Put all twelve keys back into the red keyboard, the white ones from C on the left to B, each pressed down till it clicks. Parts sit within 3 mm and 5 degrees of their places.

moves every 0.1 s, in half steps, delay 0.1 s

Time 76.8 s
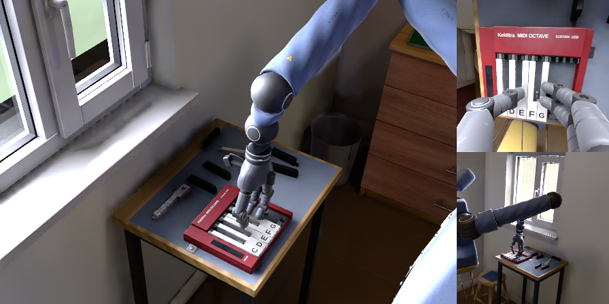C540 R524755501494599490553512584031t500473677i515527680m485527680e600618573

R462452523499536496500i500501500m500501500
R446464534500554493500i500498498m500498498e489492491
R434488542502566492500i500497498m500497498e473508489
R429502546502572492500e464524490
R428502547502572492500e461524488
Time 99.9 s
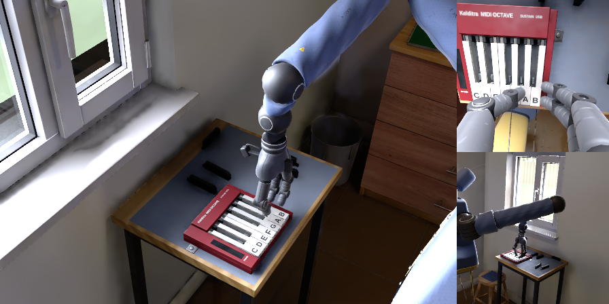C540 R536754511500600492553507585028t500474677i515524678m485525678e612624580

R473516504496502512500
R490524500
R501520497499500503500i500501500
R499518496
R499518496m500502502
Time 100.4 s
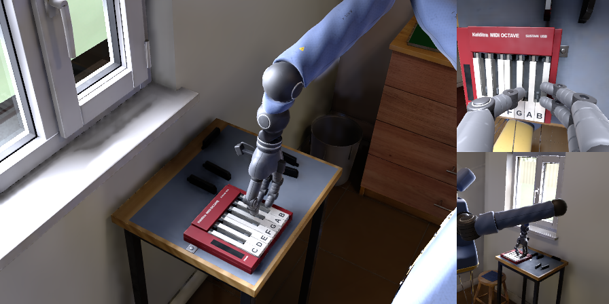C540 R531757512493599490553512584026t500474677i515522676m485523676e614628582

Ri500504502
Rm500503503
Ri500505503
R498514494t500504500i500501503m500501503
R498500494i500499502m500499502
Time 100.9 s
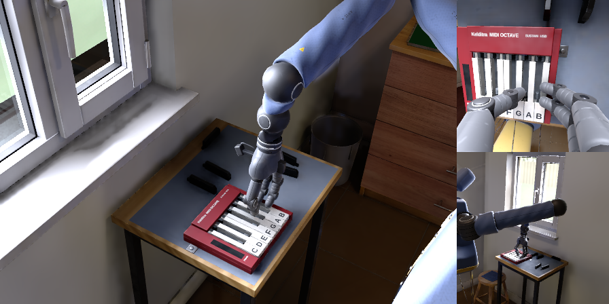C540 R531757512493599491553511584026t500474677i515523677m485523676e613628582

R502484499i500498502m500498502
R512464518499498503500t500502499i500499500m500500501
R529450543503494501500t500505499i500497499m500497499
R546464571507492500500t500501500i500499500m500498500e572472514
R554488589509492499500t500499500i500499500m500498500e580484518
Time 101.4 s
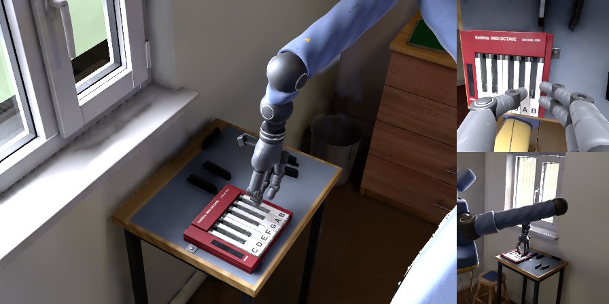C540 R535750519493599491550511586018t500480676i515520678m485521678e625622584

R558502599509490499500e583498519
R558504599511490498500e582502517
R555502595511492498500e577502513
R551504589511492498500e571504512
R543512570509492499500
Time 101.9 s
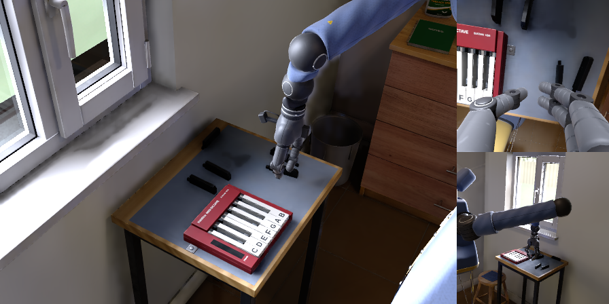C540 R550750545494600499543504590019t500478676i515520678m485520678e647622588

R528524544506496498500
R512524521
R502516503
hold
R501498497503498501500
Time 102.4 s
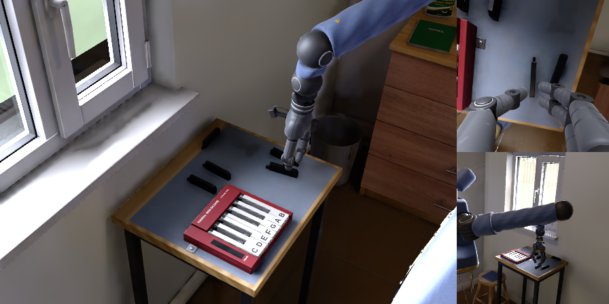C540 R555756554495600501540501591019t500478676i515520678m485520678e650625589

hold
R501498497
hold
hold
hold
R498506494500502500500
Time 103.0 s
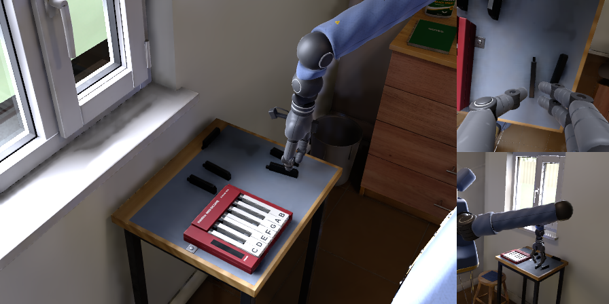C540 R555756554495600502540500592019t500478676i515520678m485520678e650625589

R498518494
R498526494
R499528496
R501520497
R502510499
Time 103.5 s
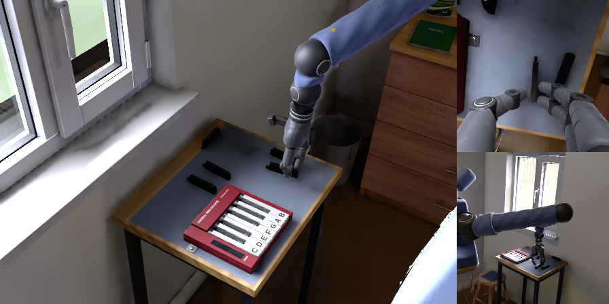C540 R555762554495600502540500591019t500478676i515520678m485520678e648629590

hold
hold
hold
Rt500504500i500495500m500495500
hold
Rt500504500i500495500m500494500
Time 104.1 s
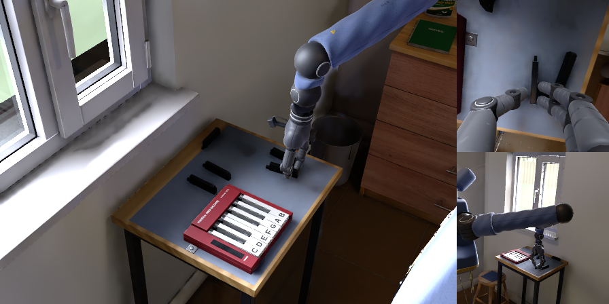C540 R555763554495600502540500591013t500481676i515517678m485517678e648629590

Rt500504500i500495500m500494500
Rt500504500i500495500m500494500
Rt500501500i500499500m500499500
Rt500504498i500497498m500496498
Rt500508496i500494497m500493496
